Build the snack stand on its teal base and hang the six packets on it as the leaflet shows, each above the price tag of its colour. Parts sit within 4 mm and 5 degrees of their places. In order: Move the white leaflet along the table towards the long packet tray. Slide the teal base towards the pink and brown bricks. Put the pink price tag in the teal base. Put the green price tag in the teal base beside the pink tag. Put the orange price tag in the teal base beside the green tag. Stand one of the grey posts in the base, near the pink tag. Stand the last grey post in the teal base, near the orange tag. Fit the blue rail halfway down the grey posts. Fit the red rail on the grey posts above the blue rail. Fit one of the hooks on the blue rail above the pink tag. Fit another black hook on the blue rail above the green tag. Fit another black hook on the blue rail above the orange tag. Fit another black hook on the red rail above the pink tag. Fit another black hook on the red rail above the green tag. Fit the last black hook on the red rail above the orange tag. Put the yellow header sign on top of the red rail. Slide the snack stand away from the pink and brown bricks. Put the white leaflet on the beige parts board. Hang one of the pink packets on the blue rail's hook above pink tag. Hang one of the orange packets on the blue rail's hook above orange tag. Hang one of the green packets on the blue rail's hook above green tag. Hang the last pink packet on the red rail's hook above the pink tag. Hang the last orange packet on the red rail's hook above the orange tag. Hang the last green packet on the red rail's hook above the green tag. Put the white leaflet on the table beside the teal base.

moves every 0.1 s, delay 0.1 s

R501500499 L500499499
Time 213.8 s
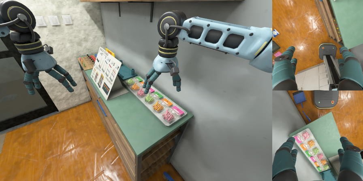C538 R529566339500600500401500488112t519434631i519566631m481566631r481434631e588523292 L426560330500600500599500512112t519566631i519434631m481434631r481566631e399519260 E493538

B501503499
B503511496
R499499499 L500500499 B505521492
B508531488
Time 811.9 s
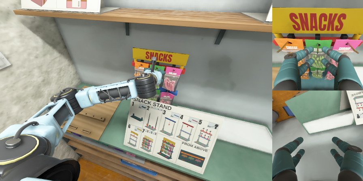C542 R632566279530585544418499557073t518456631i519545631m481544631r481455631e625552186 L527579370529535589595500470020t519518631i519482631m481482631r481518631e437579319 E528542

L501499506e505506498
L500499506
L500500505
L500500505
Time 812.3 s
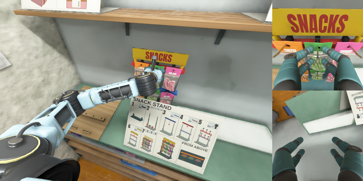C542 R632566279530585544418499557073t518456631i519545631m481544631r481455631e625552186 L528579373529534589595500469020t519518631i519482631m481482631r481518631e439582318 E528542

L500499504500499500500
L500499503
L500499502
hold
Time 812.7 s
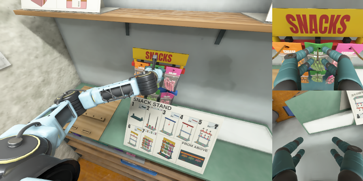C542 R632566279530585544418499557073t518456631i519545631m481544631r481455631e625552186 L528579374528534590595500470020t519518631i519482631m481482631r481518631e439582318 E528542

L498500498
L495500489e498505497
L492500480e497512493
L490500473
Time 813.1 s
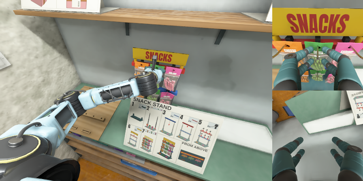C542 R632566279530585544418499557073t518456631i519545631m481544631r481455631e625552186 L528579372528534590595500470020t519518631i519482631m481482631r481518631e439582318 E528542

L489500469
L489501469500500500500e495511493
L490501472e498514491
L493501482e500512493
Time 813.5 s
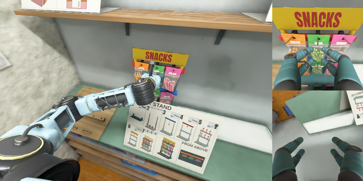C542 R632566279530585544418499557073t518456631i519545631m481544631r481455631e625552186 L524579362529534590595500470020t519518631i519482631m481482631r481518631e437586315 E528542

L496500491
hold
L499499499
hold
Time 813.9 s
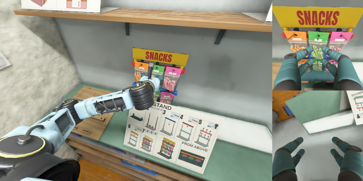C542 R632566279530585544418499557073t518456631i519545631m481544631r481455631e625552187 L523579359529534589595500470020t519518631i519482631m481482631r481518631e437589313 E528542

hold
hold
hold
hold
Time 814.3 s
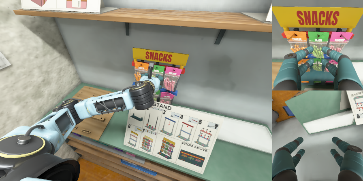C542 R632566279530585544418499557073t518456631i519545631m481544631r481455631e625552187 L523579359528534589595500470020t519518631i519482631m481482631r481518631e437589314 E528542

hold
hold
L501499506t500498499i500503499m500504499r500497499
L503499513t500492497i500512496m500512496r500488496
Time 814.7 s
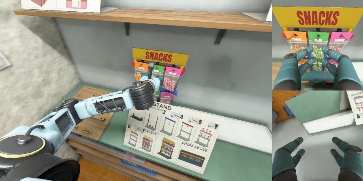C542 R632566279530585544418499557073t518456631i519545631m481544631r481455631e625552187 L523579359528534589595500470020t519518631i519482631m481482631r481518631e437589313 E528542

L505499518t500497499i500505499m500505499r500495499
L505499519t500492497i500513495m500512495r500488495
L505499519t500501501i500500501m500500501r500500501
L504499517t500496499i500507498m500508498r500493498
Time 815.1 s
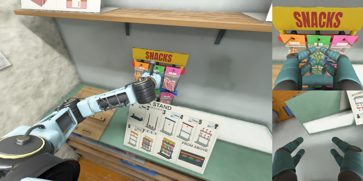C542 R632566279530585544418499557073t518456631i519545631m481544631r481455631e625552187 L525579365528535589595500470004t519511629i519491628m481492628r481509628e439589314 E528542

L503499514t500504502i500492503m500492503r500507503
L502499510e502496503
L501500508t500504502r500507503
L501500506
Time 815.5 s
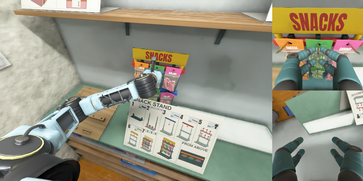C542 R632566279530585544418499557073t518456631i519545631m481544631r481455631e625552186 L527579371528535590595500470010t519514630i519487630m481488630r481513630e440588315 E528542

L500500506
L501499505
L501499505
L501499506
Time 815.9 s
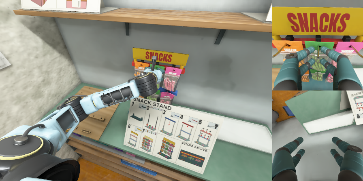C542 R632566279530585544418499557073t518456631i519545631m481544631r481455631e625552186 L528579373528535589595500470014t519515631i519485631m481485631r481515631e441587315 E528542

L501499506
L501499506
L500500506
L500500505
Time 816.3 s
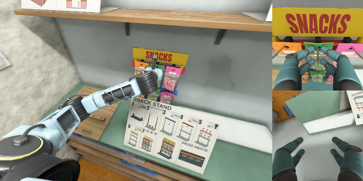C542 R632566279530585544418499557073t518456631i519545631m481544631r481455631e625552186 L529579375528534589595500470014t519515631i519485631m481485631r481515631e442587316 E528542

L500500503
hold
hold
hold
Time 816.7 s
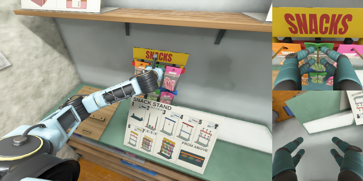C542 R632566279530585544418499557073t518456631i519545631m481544631r481455631e625552187 L529579377528534590595500470014t519515631i519485631m481485631r481515631e442587316 E528542

hold
hold
hold
hold
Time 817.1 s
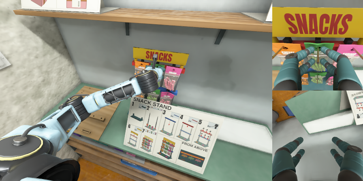C542 R632566279530585544418499557073t518456631i519545631m481544631r481455631e625552187 L529579377528534590595500470014t519515631i519485631m481485631r481515631e442587316 E528542

hold
L498499500
L499499501
L499499502
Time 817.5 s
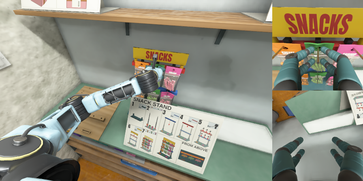C542 R632566279530585544418499557073t518456631i519545631m481544631r481455631e625552187 L529579377528534590595500470014t519515631i519485631m481485631r481515631e442587316 E528542

hold
hold
L499500501
L498500500
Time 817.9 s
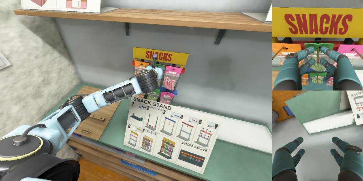C542 R632566279530585544418499557073t518456631i519545631m481544631r481455631e625552187 L529579377528534590595500470014t519515631i519485631m481485631r481515631e443587316 E528542

L498499498
L498499496
L497499495
L496500493
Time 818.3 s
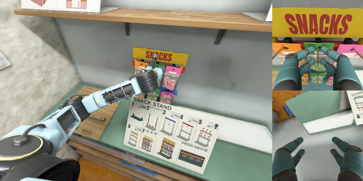C542 R632566279530585544418499557073t518456631i519545631m481544631r481455631e625552186 L529579377528534589595500470014t519515631i519485631m481485631r481515631e442587316 E528542

L495500491
L495500489
L495499488e495499499
L494499483e494499499
